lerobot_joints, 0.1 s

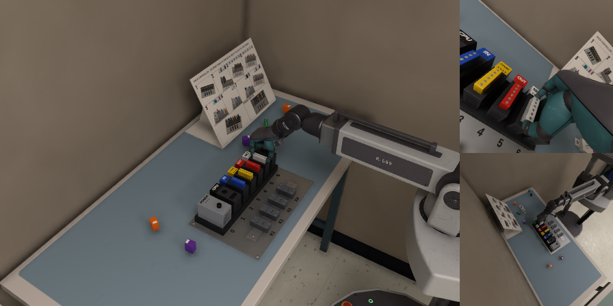R joints 24 87 28 6 -49 -8, 626 -221 109, 2 2 -100, 95 -31 1, 24, tips 15 14 122, 16 74 123, 7 33 70, -8 29 65, -17 31 57. Torso joints 698. Base. Camera 448 968 1142, 18 -74 -65, -97 -24 1
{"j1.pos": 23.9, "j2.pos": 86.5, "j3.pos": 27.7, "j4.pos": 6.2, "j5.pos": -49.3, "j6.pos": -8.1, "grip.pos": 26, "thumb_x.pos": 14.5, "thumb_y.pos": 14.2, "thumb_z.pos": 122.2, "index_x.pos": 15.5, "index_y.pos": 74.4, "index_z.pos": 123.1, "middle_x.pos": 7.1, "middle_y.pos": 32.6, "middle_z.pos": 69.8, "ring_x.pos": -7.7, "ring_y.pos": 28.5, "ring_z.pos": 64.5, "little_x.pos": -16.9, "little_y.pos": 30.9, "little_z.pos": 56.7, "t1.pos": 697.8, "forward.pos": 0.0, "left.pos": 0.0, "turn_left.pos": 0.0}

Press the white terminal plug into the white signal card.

{"j1.pos": 23.9, "j2.pos": 86.4, "j3.pos": 26.7, "j4.pos": 6.3, "j5.pos": -49.0, "j6.pos": -8.3, "grip.pos": 27, "thumb_x.pos": 14.5, "thumb_y.pos": 14.0, "thumb_z.pos": 122.0, "index_x.pos": 15.8, "index_y.pos": 74.7, "index_z.pos": 123.2, "middle_x.pos": 7.0, "middle_y.pos": 32.5, "middle_z.pos": 70.0, "ring_x.pos": -8.2, "ring_y.pos": 28.5, "ring_z.pos": 65.0, "little_x.pos": -16.0, "little_y.pos": 30.1, "little_z.pos": 57.9, "t1.pos": 697.8, "forward.pos": 0.0, "left.pos": 0.0, "turn_left.pos": 0.0}
